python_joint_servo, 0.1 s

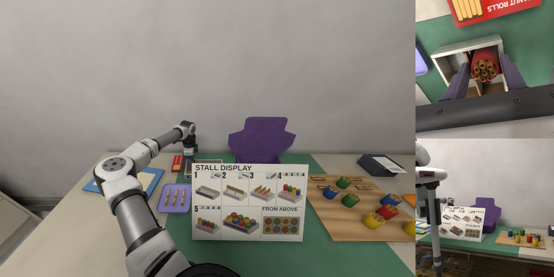R joints -49 95 99 79 83 82 59, 829 99 907, -1 0 -100, 100 2 -1, 49. Torso joints 673. Base. Camera 258 0 1481, 81 0 -58, 0 -100 0
arm.servo_j([-0.849, 1.654, 1.733, 1.384, 1.452, 1.433, 1.032])
arm.gripper.move(0.049)
torso.move(0.673)
base.move(0.000, 0.000, 0.000)

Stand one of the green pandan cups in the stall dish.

arm.servo_j([-0.850, 1.661, 1.727, 1.385, 1.447, 1.439, 1.031])
